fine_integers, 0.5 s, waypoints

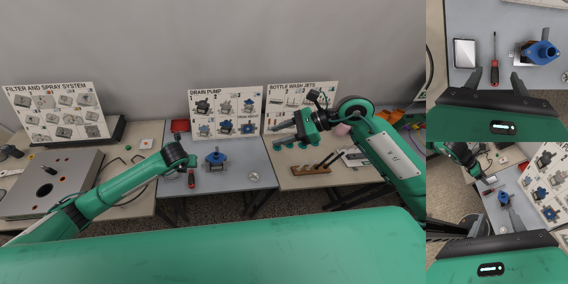R 450 -260 1207, 21 71 -68, 96 -27 1, 55. L 482 76 993, 33 -8 -94, -13 -99 4, 65. Base. Head -5 53. Camera 129 -8 1622, 60 -6 -80, -9 -100 0
44951,-25963,120656,-19971,-15163,-8831,5461,48224,7621,99286,30272,-1843,5266,6545,0,0,0,-940,9198

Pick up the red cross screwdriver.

44961,-26026,120689,-20002,-15144,-8839,5461,47875,8129,93169,30934,579,5333,6545,21,-15,0,-967,9180
